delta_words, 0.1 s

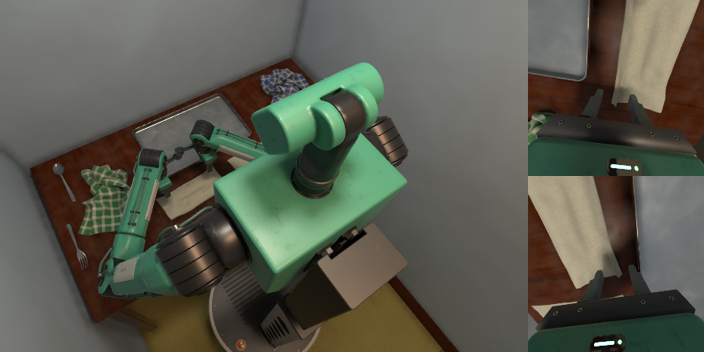R -130 1138 682, 0 100 0, -56 0 83, 48. L -278 1139 565, 1 100 1, 56 0 -83, 49. Base. Camera 1996, 8 87 49, 100 -9 0

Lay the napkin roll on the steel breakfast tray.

R right 8 up 3 near 23 tipaway 0 open 8 L right 20 up 3 near 14 tipaway 0 open 7 B500500500
